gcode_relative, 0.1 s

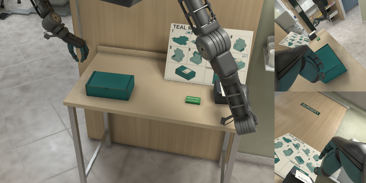R 184 -512 944, 79 43 -43, 37 21 91, 16, tips 15 25 125, 15 68 126, 6 43 74, -10 40 66. L -21 213 969, 3 -10 -99, -37 92 -11, 10, tips 15 -34 124, 21 -59 125, 4 -60 126, -13 -60 121. Base. Camera -1040 -827 1807, 67 46 -59, 56 -83 -1

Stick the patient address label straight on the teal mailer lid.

T1 G91 G1 X-0.3 Y0.1 Z-8.1 A0.0 B0.0 C0.0 S15.9
T2 G91 G1 X0.0 Y0.1 Z-8.5 A0.0 B0.0 C0.0 S10.5
